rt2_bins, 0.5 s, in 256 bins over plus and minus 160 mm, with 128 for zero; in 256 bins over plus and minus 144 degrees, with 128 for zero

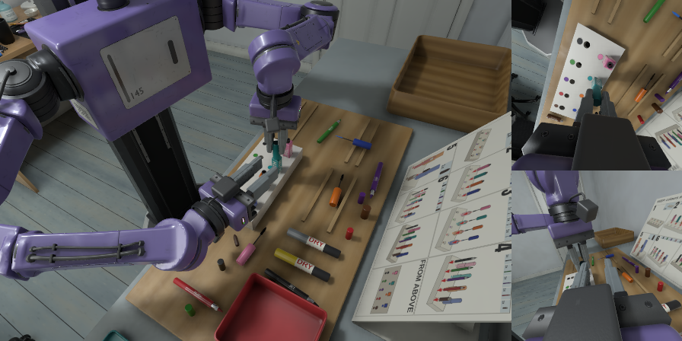R 494 -30 168, 1 100 0, 100 -1 0, 30. L 444 66 129, 0 0 -100, 89 45 -1, 17. Base. Camera 773 -312 610, -49 46 -74, 74 67 -7

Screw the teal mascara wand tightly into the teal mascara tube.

0 128 128 128 128 128 128 174 128 128 128 128 128 128 174 128 128 128
